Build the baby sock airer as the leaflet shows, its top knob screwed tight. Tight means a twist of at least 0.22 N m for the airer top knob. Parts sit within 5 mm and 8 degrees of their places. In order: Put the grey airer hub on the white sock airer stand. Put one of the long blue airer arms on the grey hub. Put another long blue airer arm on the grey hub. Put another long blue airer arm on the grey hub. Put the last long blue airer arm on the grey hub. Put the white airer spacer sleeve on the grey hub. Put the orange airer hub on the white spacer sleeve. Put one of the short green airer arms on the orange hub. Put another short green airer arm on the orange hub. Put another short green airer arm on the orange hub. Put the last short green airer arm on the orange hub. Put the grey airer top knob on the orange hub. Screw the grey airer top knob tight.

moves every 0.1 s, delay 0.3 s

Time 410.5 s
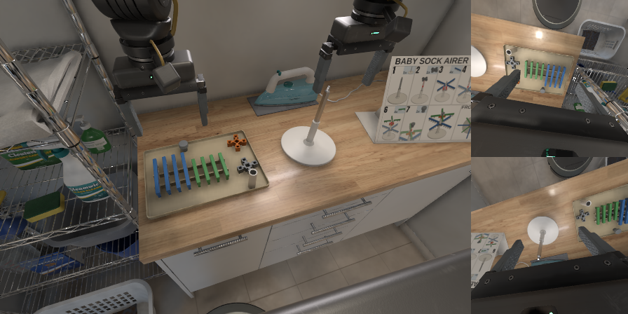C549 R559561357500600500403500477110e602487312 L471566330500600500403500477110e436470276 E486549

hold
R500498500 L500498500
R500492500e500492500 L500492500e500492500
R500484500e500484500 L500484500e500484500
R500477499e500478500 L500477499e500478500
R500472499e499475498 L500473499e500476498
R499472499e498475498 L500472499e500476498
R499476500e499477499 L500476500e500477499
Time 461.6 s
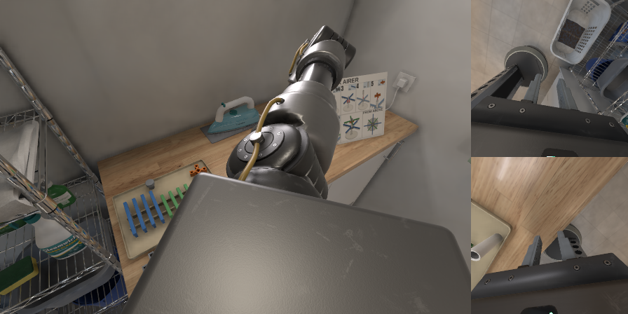C545 R513661351500600505600500495032e542552385 L408649210500600500432500573032e381555162 E426546

R436500474502480500500e404524495
R438499469502481500500e403517486
R440498463502482500500e404515477
R444497457502484500500e402506466
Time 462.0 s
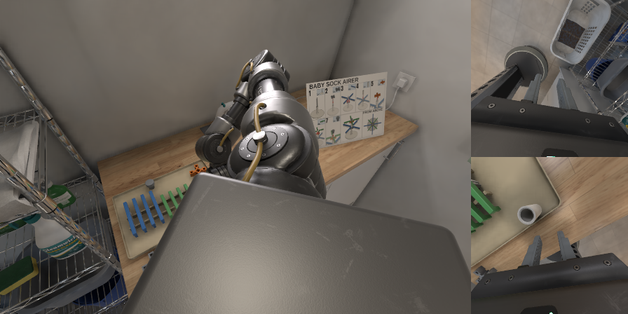C545 R485663344498600507597501525032e507565388 L408649210500600500432500573032e381555162 E426546

R449497453501486501500e407497457
R454497452501491501500e414489451
R461498453e429491449
R469500457e446496453
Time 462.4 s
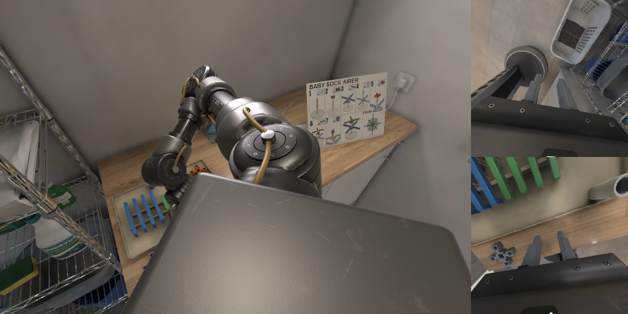C545 R461662329495600509588500547032e468568376 L408649210500600500431500573032e381555162 E426546

R476502463
R484504474
R490505482
R495504491
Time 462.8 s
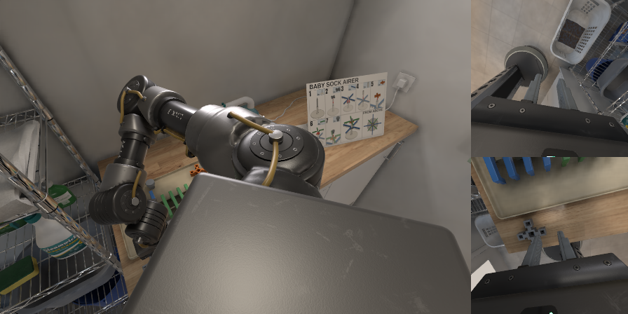C545 R446662312494599509585500552032e444566358 L409649210500600500432500573032e381555163 E426546

R498503496
hold
hold
hold
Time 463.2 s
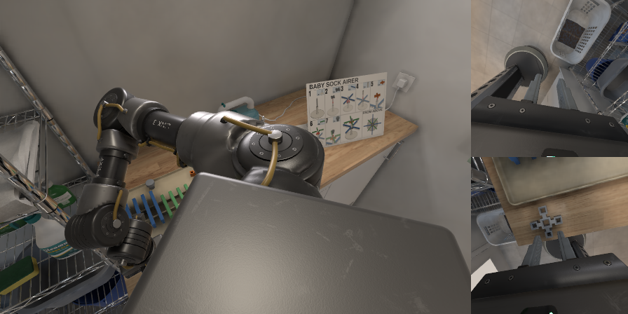C545 R442663305494599509586500552032e440568353 L409649210500600500432500573032e381555162 E426546

hold
hold
R500500501
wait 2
R501499500
hold
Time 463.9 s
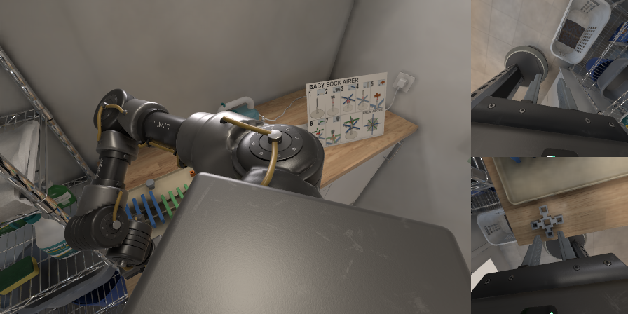C545 R442664305494599509585500552032e440568353 L409649210500600500432500573032e381555162 E426546

hold
R501506498
R502512496
R502519495500499499500
R502522496
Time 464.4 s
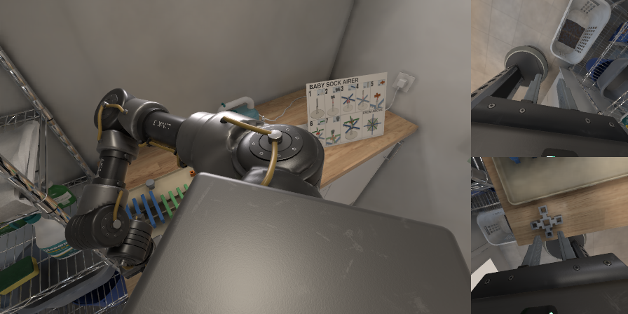C545 R442663305494599509586500552032e440569353 L408649210500600500431500573032e381555162 E426546

R501519497
R501513499
hold
R500502500
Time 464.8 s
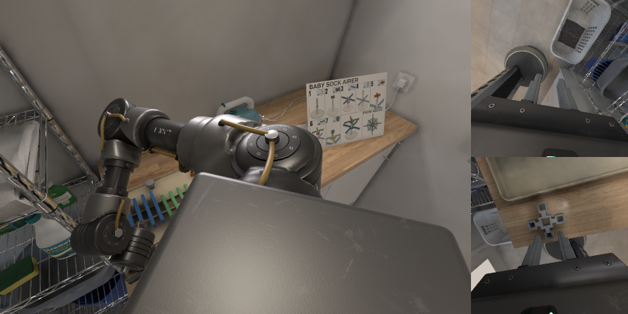C545 R443671303495599509585499553032e441576351 L409649210500600500431500573032e381555162 E426546

R500500500
R500500500500500500468
hold
hold
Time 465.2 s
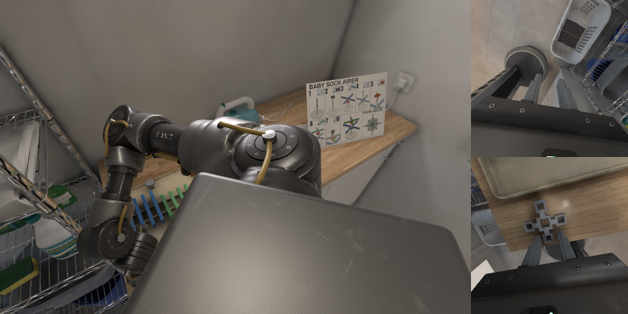C545 R443674303495599509585500553032e442577351 L408649210500600500432500573032e381555162 E426546

hold
hold
hold
hold
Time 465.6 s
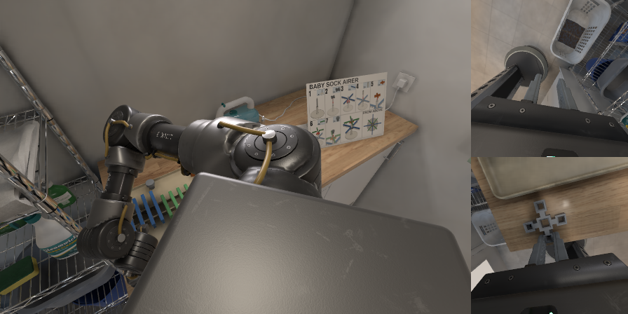C545 R443674303495599509585499553016e442577351 L409649210500600500432500573032e381555162 E426546

hold
R500493500
R501486501
R501478503
R503473508
R508471523e511473524
R515474539500500500500e527472539
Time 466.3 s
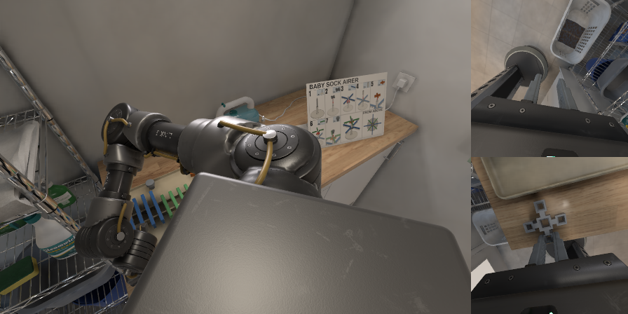C545 R443670303495599509585500553016e441573352 L409649210500600500432500573032e381555162 E426546

R520479554
R524484560
R527487563
R528489563
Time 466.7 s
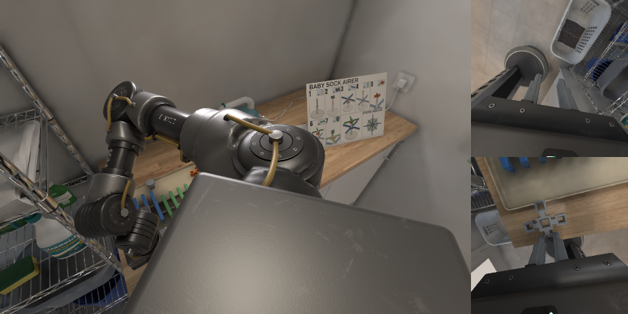C545 R446660312495599509585500553016e446565361 L409650210500600500431500573032e382555163 E426546

R529491561
R530491560e592486529
R533492559e592487519
R536493557e590492508
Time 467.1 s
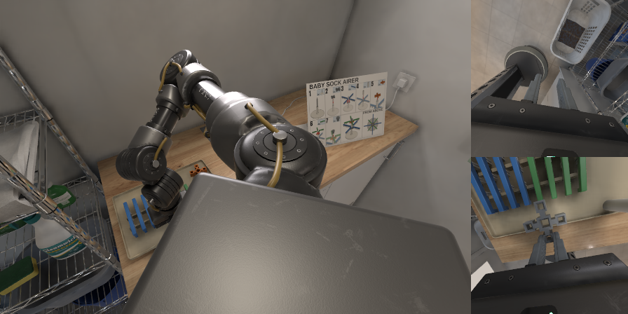C545 R458654339495600508585500553016e486557385 L408649210500600500432500573032e381555162 E426546

R540492555e589496499
R543490552
R547487548
R549483543e575501478
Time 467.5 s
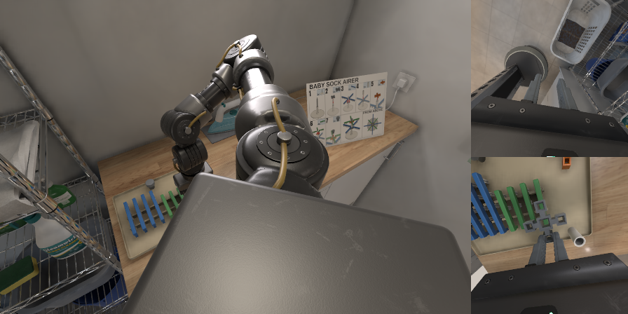C545 R472651363495600508585500553016e523553390 L408649210500600500432500573032e381555162 E426546

R550476538e569501474
R548468534e558489474 Le500501500
R544460530e543474477 Le500501500
R538453528e533463479
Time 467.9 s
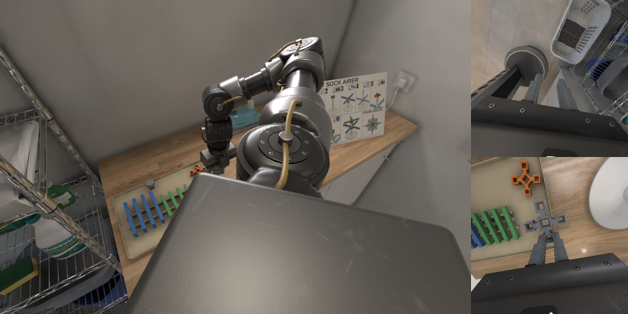C545 R491645382494599508585500553016e554553381 L408649210500600500432500573032e381555162 E426546

R530449525e522459482
R524450521500499499500e515456484
R518456517e507458487
R514463514e504462488
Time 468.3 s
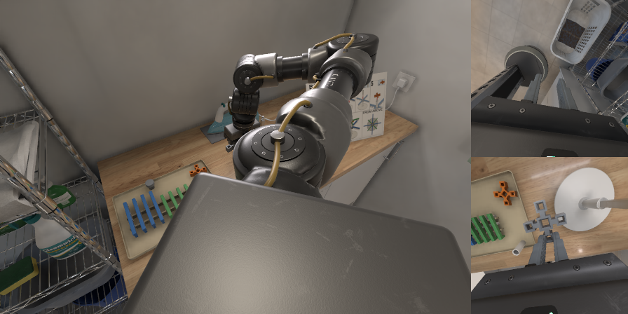C545 R509628394494599509585500552016e569540371 L408649210500600500431500573032e381555162 E426546

R510473511e499468491
R506481508e498474493
R503490504e497483496
R501496502e498489497
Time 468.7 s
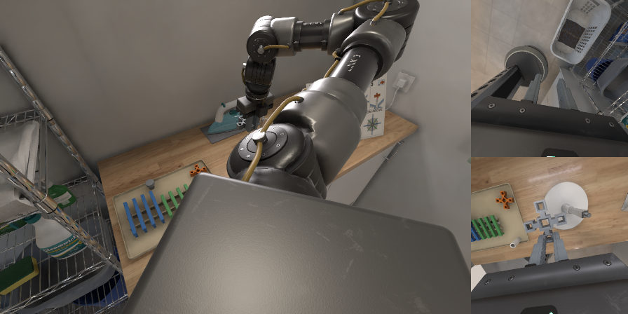C545 R517611400495599509585500553016e571525366 L408649210500600500431500573032e381555162 E426546

Re499495499
hold
hold
hold
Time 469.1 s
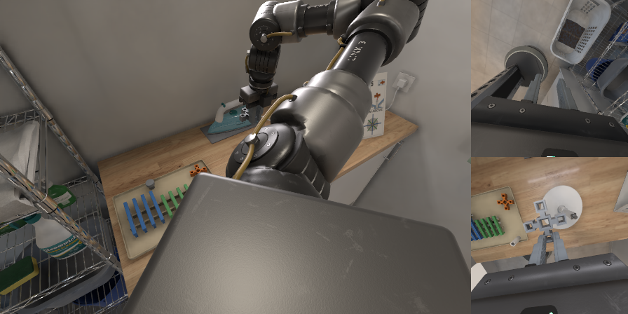C545 R518607402495600508585500553016e570519365 L409649210500600500432500573032e381555162 E426546

hold
R505500502
R511500505
R519500509
R525500512
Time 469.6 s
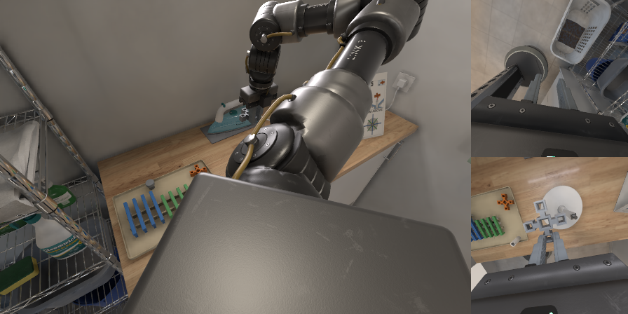C545 R518607402495600509585500553016e571519365 L408650210500600500431500573032e381556162 E426546

R527502512
R524503511
R514506507
R506507503
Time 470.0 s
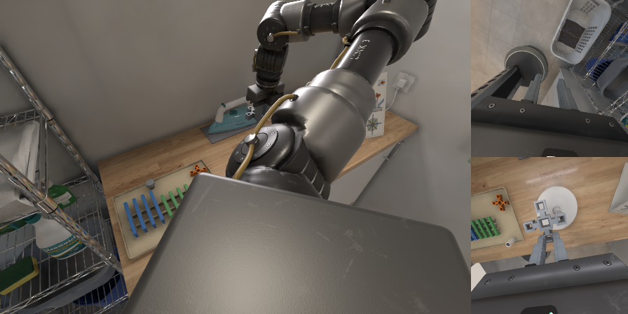C545 R526608406495600508585500553016e574518362 L408650210500600500431500573032e381556162 E426546

R501505500
hold
hold
hold
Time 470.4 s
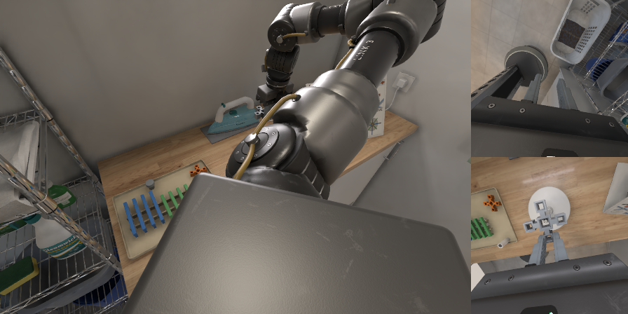C545 R531610408495600508585500553016e575519361 L408649210500600500431500573032e381556162 E426546

R500500500
hold
R500501500
R500503500
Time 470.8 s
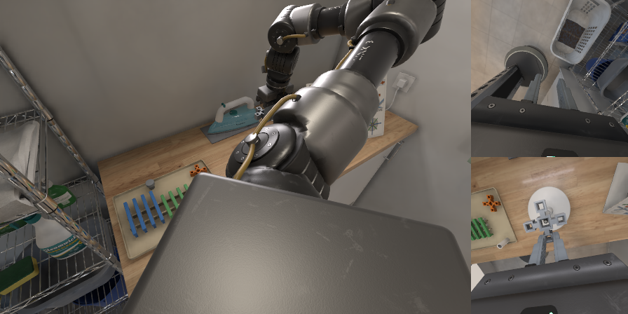C545 R531610408495600509585500553016e575519361 L408649210500600500431500573032e381556162 E426546

R500505499
R500506499
R500506500
R500505500
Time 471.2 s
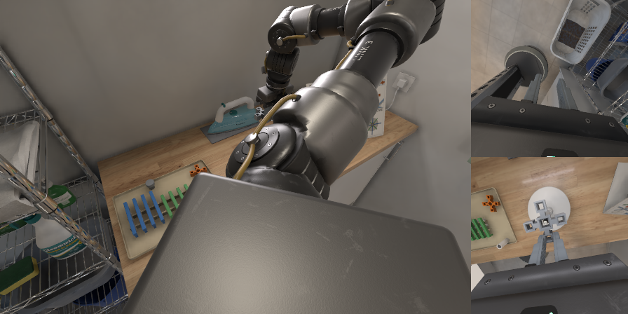C545 R531611408495600509585500553016e575519361 L408650210500600500432500573032e381556162 E426546

R500505500
R500506499
R500506500
R500505500
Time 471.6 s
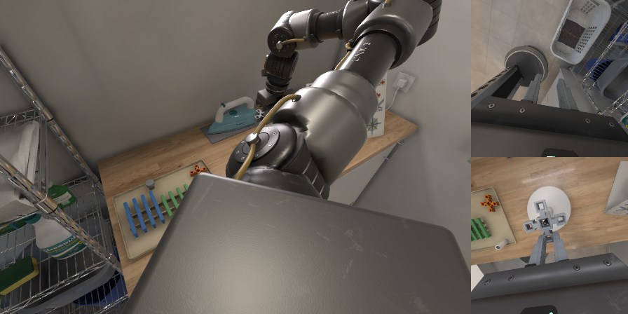C545 R531614408495600508585500553016e574521362 L408649210500600500432500573032e381556162 E426546

R500504500
hold
hold
hold
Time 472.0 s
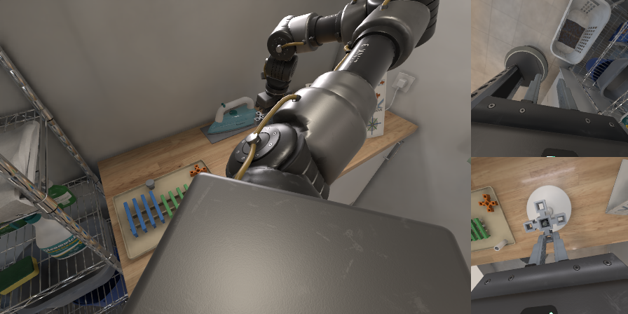C545 R531616408495599509585500553016e574521363 L408650210500600500432500573032e381556162 E426546

hold
R500505500
R500512500
R500521500
R500527500
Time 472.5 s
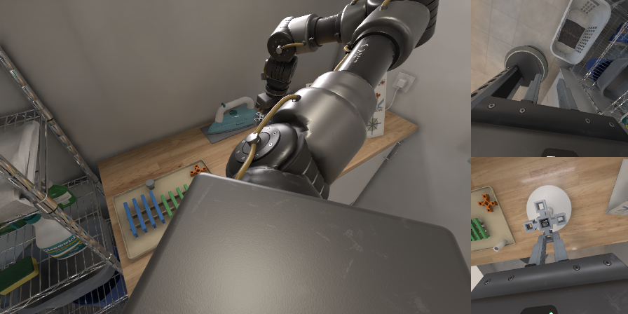C545 R531617408495600509585500553016e574522363 L408650210500600500431500573032e381556162 E426546

R500531500e498516507
R500531500e498517507
R500531500
R500529500
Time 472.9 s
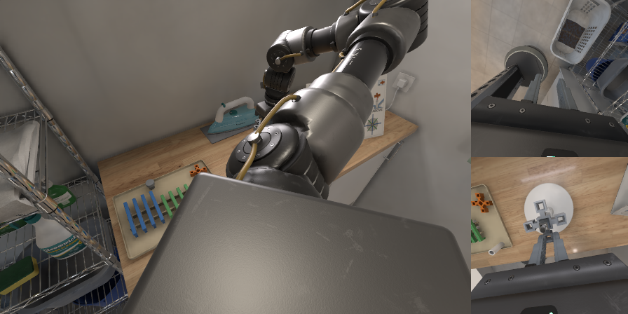C545 R532627408495600508585500553016e573526365 L408649210500600500432500573032e381555162 E426546

R500524500
R500518500
R500512500
R500508500500500500512
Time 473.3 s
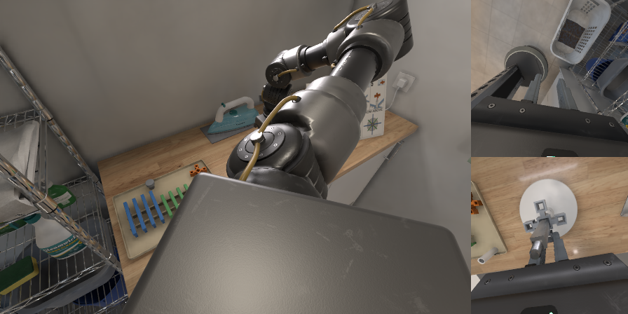C545 R532639408495600508585500553016e571532369 L408649210500600500432500573032e381555162 E426546

R500504500
hold
hold
hold
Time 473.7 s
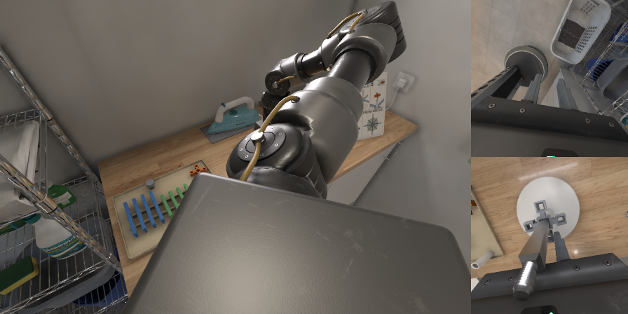C545 R531642408495600508585500553028e570533370 L408649210500600500431500573032e381555162 E426546

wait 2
R500493500
R499487499
R497481495
R493481489500500500493
R482488478e504499497
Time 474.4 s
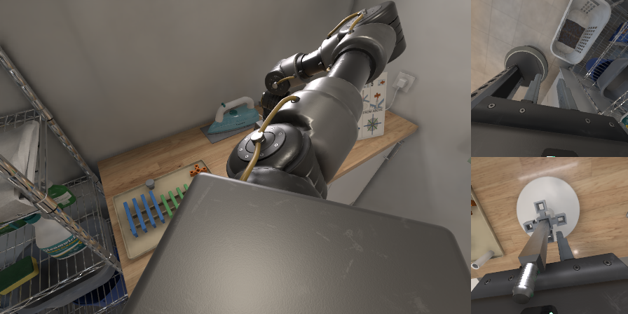C545 R531641408495600509585500553028e570532369 L408649210500600500432500573032e381555162 E426546

R471500467
R461511460499500500500
R455518458
R450523461498500499500
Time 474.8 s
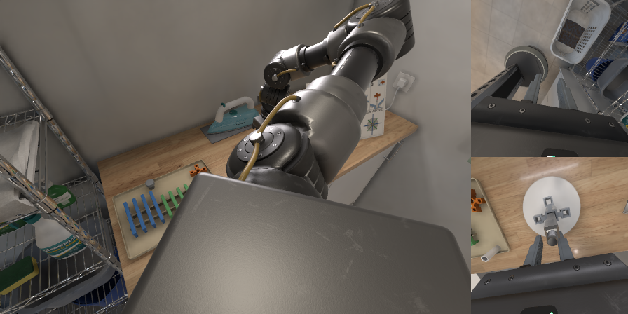C545 R526635402495599509585500553021e571531368 L408649210500600500432500573032e381555162 E426546

R447525464498500499500
R445526469498500499500
R443524474498500499500
R442523476498500499500
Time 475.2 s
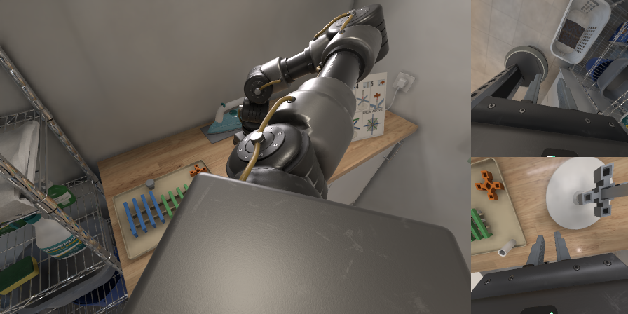C545 R508643386496600507585500553021e557539379 L408649210500600500431500573032e381555162 E426546

R440520477498500499500
R440517476498500499500
R439513474498500499500
R439510471e432525500
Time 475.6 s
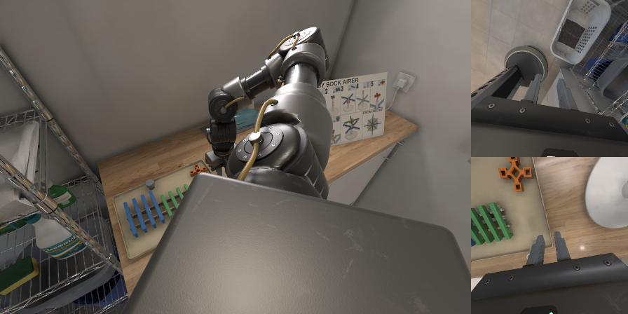C545 R484653376497600504585500553021e533553388 L408649210500600500432500573032e381555162 E426546

R441506470499501499500e433521495
R444504471499501499500
R450505471499500499500e442513488
R457504475e449506487
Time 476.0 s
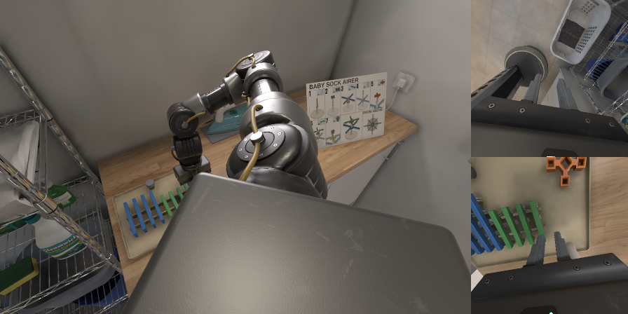C545 R460658365498600502585501553021e506564389 L408649210500600500432500573032e381555162 E426546

R465503480499500500500e460503488
R475504485e472503490
R483504490500500500500e480500493
R491503494e487497496
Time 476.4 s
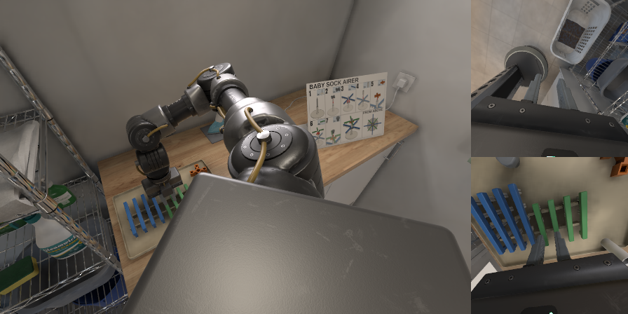C545 R440660355500600501585500552021e486568384 L409649210500600500432500573032e381555162 E426546

R496502498e493496498
hold
hold
hold
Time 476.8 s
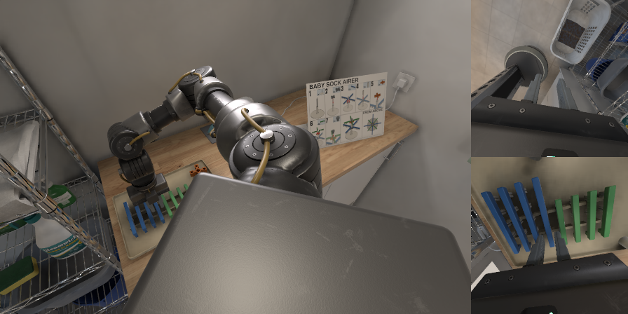C545 R433661351500600500585500552021e479568382 L409649210500600500432500573032e381555162 E426546

hold
hold
R501504500
R501508500
R501513500
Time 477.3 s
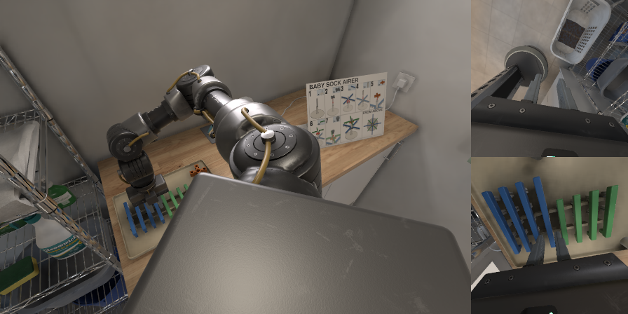C545 R433661351500600500585500552021e479568382 L409649210500600500431500573032e381556162 E426546

R501516501
R501514501
R500509500
R500504499
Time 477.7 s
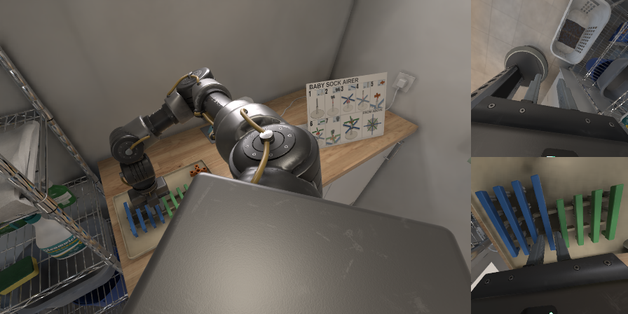C545 R434666352500600500585500552021e479570381 L408649210500600500431500573032e381555162 E426546

hold
hold
R500500500500500500479
hold
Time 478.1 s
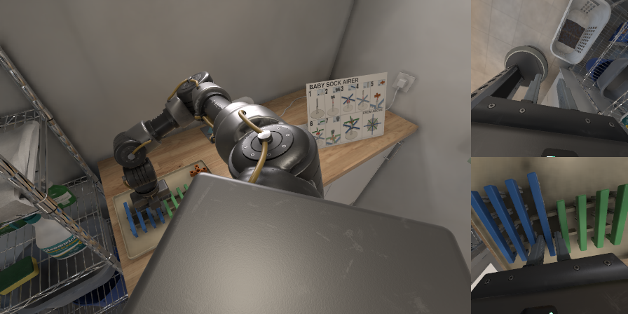C545 R434669352500600500585500552021e479572381 L408649210500600500431500573032e381555162 E426546

hold
hold
hold
hold
R500493500
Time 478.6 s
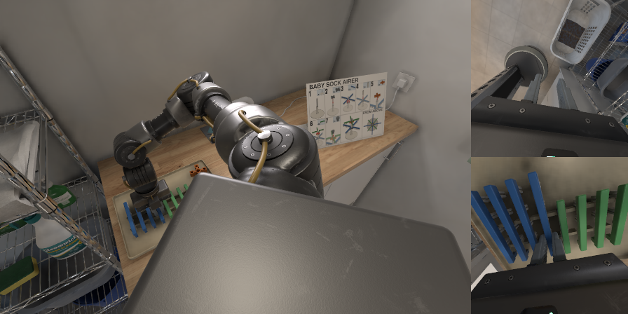C545 R434669352500600500585500552011e479572381 L409649210500600500431500573032e381555162 E426546

R500486500
R502477502
R507472505
R519470515
R532471526
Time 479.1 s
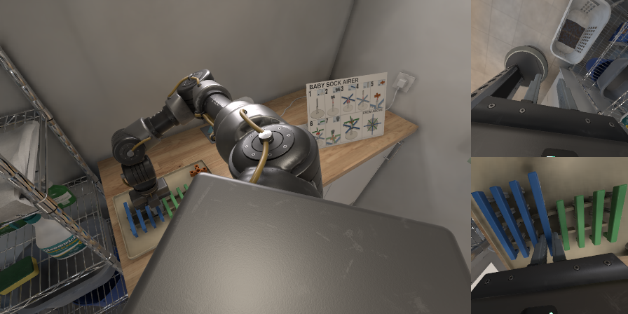C545 R434664352500600500585500552011e480569382 L409650210500600500432500573032e381555162 E426546

R543476536
R548481541
R550485544
R549487545
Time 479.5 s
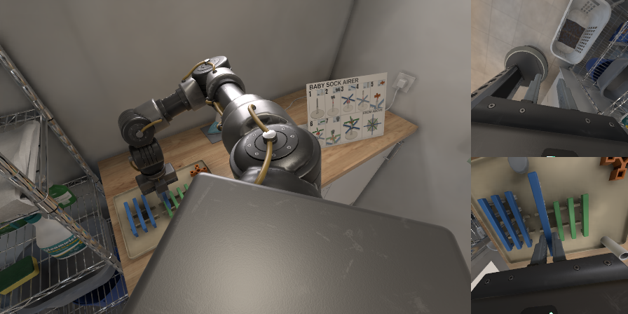C545 R445652361500600500585500552011e495562388 L409650210500600500432500573032e381556162 E426546

R548489546500499500500
R546491548
R545492550
R544493552
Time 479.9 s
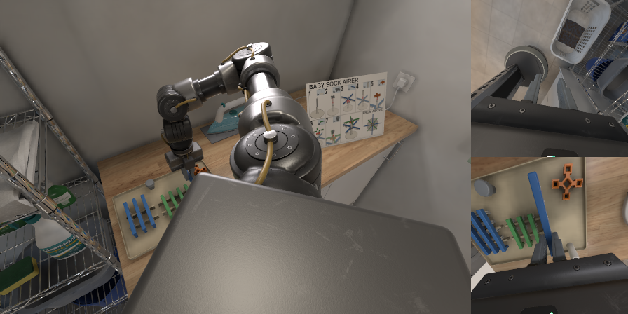C545 R465647379500600500585500553011e520555390 L408649210500600500432500573032e381556162 E426546

R544492553500499500500
R543491552
R545488549e526495493
R546485545e523496492
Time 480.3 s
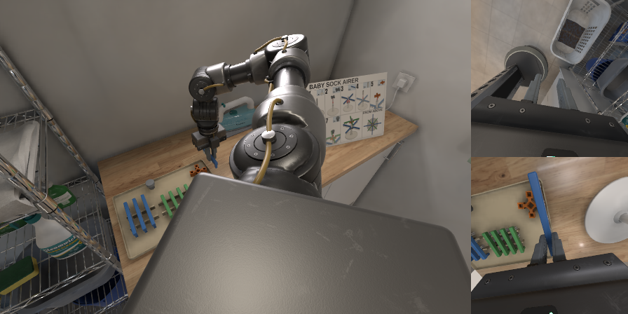C545 R483644399499600499584501553011e538550387 L408649210500600500432500573032e381556162 E426546

R547481539e523496492
R545480532e520491492
R540483524e514487493
R534486519501500499500e510486495
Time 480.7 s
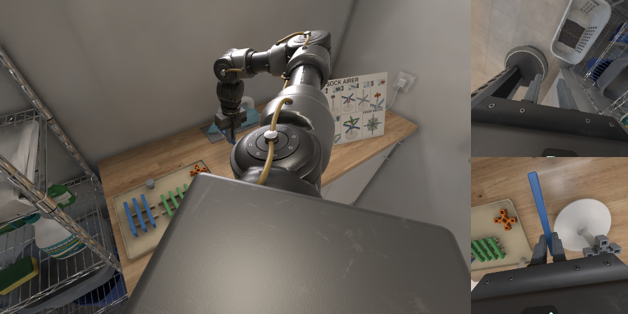C545 R502638418499600499584501554011e548548384 L408649210500600500432500573032e381555162 E426546

R525491514e504486497
R517495509e503490498
R509499505e501493499
R504500502e499496500
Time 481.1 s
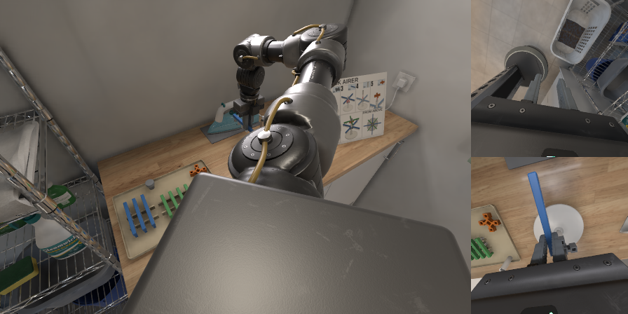C545 R517632426500600500584500554011e552543381 L408649210500600500432500573032e381555162 E426546

Re499497500
R500500500
hold
hold
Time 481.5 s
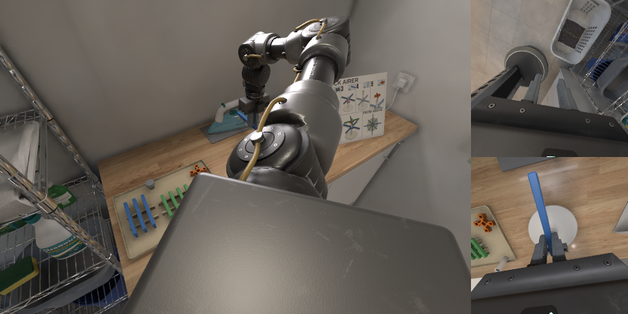C545 R519632427500600500584500554011e553540381 L408649210500600500431500573032e381555162 E426546

hold
R500503499
R500505499
R500506499
R500505500
